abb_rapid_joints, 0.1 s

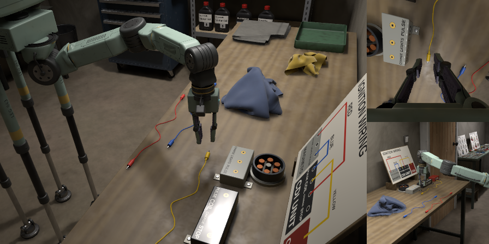R joints -27 107 94 64 73 90 40, 872 -70 98, 6 -5 -100, -97 -24 -5, 27. Torso joints 579. Base. Camera 1152 -807 712, -35 73 -58, 92 40 -5
MoveAbsJ [-27.5,107.5,93.6,63.6,72.6,90.0,40.0], vmax, fine, tool0;
g_MoveTo 27.1;
Set_torso [579.2];
Set_base [0.0,0.0,0.0];

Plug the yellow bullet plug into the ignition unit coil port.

MoveAbsJ [-22.2,106.4,96.8,57.8,74.7,93.5,46.4], vmax, fine, tool0;
